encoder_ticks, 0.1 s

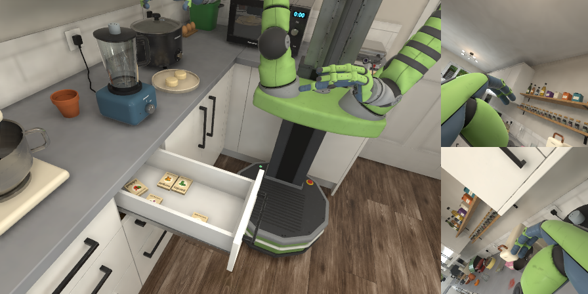R joints 10 -30 -12 146 14 -29 49, 468 -466 605, 97 18 -16, 18 -98 -2, 87, tips 15 -8 146, 23 93 144, 6 95 144. L joints -34 26 -14 142 -22 -82 48, 518 -72 512, 35 -93 -15, -76 -19 -62, 118, tips 15 27 141, 23 -110 144, 6 -110 144. Torso joints 535. Camera 1079 -102 747, -72 -22 -65, -36 93 8
2161,1704,1906,3708,2207,1717,2600,87,15,-8,146,23,93,144,6,95,144,1665,2349,1888,3661,1802,1113,2596,118,15,27,141,23,-110,144,6,-110,144,535

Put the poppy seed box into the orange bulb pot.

2304,1788,2104,3699,2434,1685,2468,86,15,-11,145,23,93,144,6,93,144,1669,2406,1846,3633,1714,1093,2486,118,15,27,141,23,-110,144,6,-110,144,535
